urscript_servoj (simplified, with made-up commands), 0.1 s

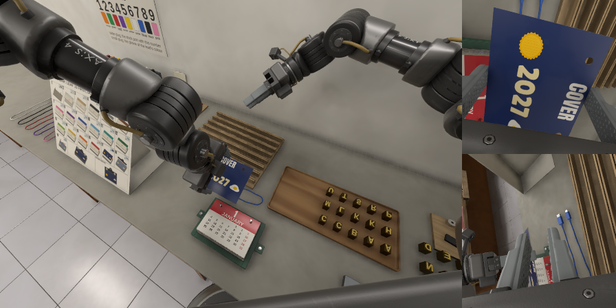R joints 96 37 -90 82 -51 43 -63, 595 -115 255, -10 80 -59, 57 -44 -70, 20. L joints 116 3 -115 127 -53 -17 84, 437 -4 145, 34 -26 -91, 72 -54 42, 104. Torso joints 741. Base. Head -6 50. Camera 127 -9 583, 64 -7 -76, -11 -99 0
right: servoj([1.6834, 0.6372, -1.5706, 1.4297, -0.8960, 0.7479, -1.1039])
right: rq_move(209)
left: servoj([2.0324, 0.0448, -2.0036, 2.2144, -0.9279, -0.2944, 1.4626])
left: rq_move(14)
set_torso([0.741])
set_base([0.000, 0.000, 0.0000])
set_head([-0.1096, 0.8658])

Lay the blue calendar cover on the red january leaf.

right: servoj([1.6831, 0.6368, -1.5721, 1.4275, -0.8962, 0.7492, -1.1061])
left: servoj([2.0564, -0.0387, -1.9736, 2.2576, -0.9507, -0.1285, 1.6035])
left: rq_move(30)
set_base([0.000, 0.000, 0.0002])
set_head([-0.1107, 0.8655])
